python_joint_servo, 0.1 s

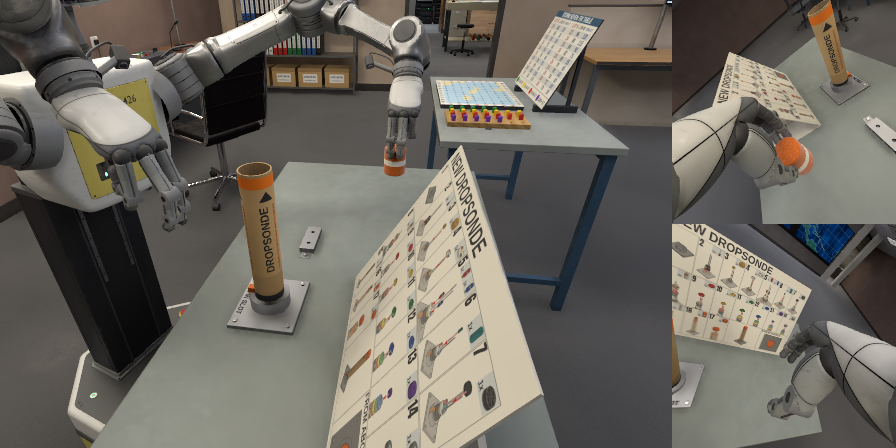R joints 137 86 -117 117 -89 66 -117, 531 -274 325, 1 0 -100, 99 -16 1, 68, tips 12 9 134, 25 92 135, 7 93 135, -11 43 71. L joints 109 67 -120 76 -21 55 108, 683 247 248, 0 1 -100, -31 95 1, 41, tips 14 -21 134, 26 -78 135, 7 -79 135, -11 -47 60. Torso joints 597. Base. Camera 933 -574 566, -37 77 -52, 90 43 -1
right.servo_j([2.392, 1.510, -2.043, 2.034, -1.556, 1.153, -2.046])
right.gripper.move(0.068)
right.move_thumb(0.012, 0.009, 0.134)
right.move_index(0.025, 0.092, 0.135)
right.move_middle(0.007, 0.093, 0.135)
right.move_ring(-0.011, 0.043, 0.071)
left.servo_j([1.895, 1.170, -2.094, 1.319, -0.373, 0.965, 1.892])
left.gripper.move(0.041)
left.move_thumb(0.014, -0.021, 0.134)
left.move_index(0.026, -0.078, 0.135)
left.move_middle(0.007, -0.079, 0.135)
left.move_ring(-0.011, -0.047, 0.060)
torso.move(0.597)
base.move(0.000, 0.000, 0.000)

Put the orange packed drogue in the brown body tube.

right.servo_j([2.393, 1.511, -2.042, 2.033, -1.555, 1.154, -2.047])
right.move_thumb(0.011, 0.008, 0.134)
right.move_ring(-0.011, 0.043, 0.070)
left.servo_j([1.970, 1.128, -2.084, 1.349, -0.344, 1.028, 1.883])
left.gripper.move(0.026)
left.move_thumb(0.015, -0.033, 0.132)
left.move_index(0.025, -0.072, 0.134)
left.move_middle(0.007, -0.073, 0.133)
torso.move(0.596)
